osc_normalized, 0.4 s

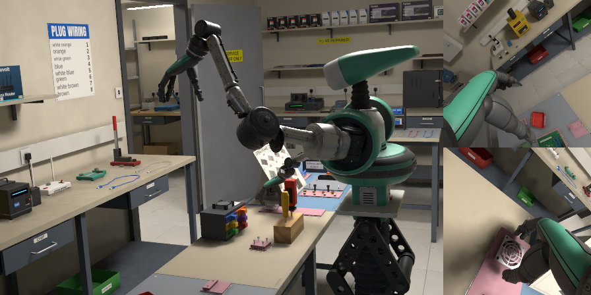R 508 -555 38, 0 0 -100, 100 -3 0, 72, tips 15 3 124, 24 90 125, 6 90 125, -10 40 66, -22 39 59. L 482 330 624, 0 0 -100, -100 1 0, 96, tips 15 12 123, 21 -106 124, 4 -106 125, -13 -107 122, -28 -104 102. Base. Camera -283 1816 763, 39 -90 -18, -92 -39 -6

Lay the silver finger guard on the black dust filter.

[0.002, -0.006, -0.068, 0.000, 0.000, 0.000, -0.50, 0.000, 0.000, 0.000, 0.000, 0.000, 0.000, 0.000, 0.000, 0.000, 0.000, 0.000, 0.000, 0.000, 0.000, 0.000, 0.000, 0.000, 0.000, 0.000, 0.000, 0.000, -1.00, 0.000, 0.000, 0.000, 0.000, 0.000, 0.000, 0.000, 0.000, 0.000, 0.000, 0.000, 0.000, 0.000, 0.000, 0.000, 0.000, 0.000, 0.000]
